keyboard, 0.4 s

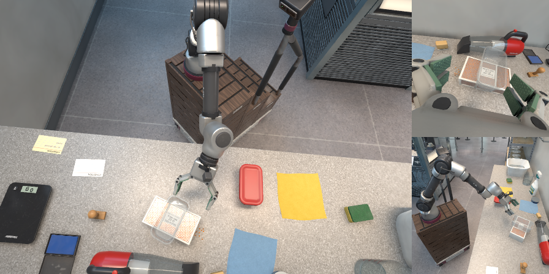R 8 800 102, -33 56 -76, -92 0 40, 112. Camera 971, 6 92 39, 100 -7 0

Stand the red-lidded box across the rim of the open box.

> d80 f18 w42 q6
